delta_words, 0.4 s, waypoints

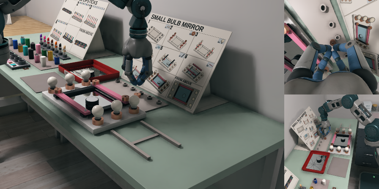R -3 429 1164, 0 100 0, 82 0 -57, 6, tips 0 -13 156, 19 0 154, 0 12 156, -10 0 155. Camera 501, 1 38 92, 100 -4 0

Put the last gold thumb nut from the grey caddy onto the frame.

R down 14 away 1 cw 2 close 6t500504502i500500503m500496502r502500503
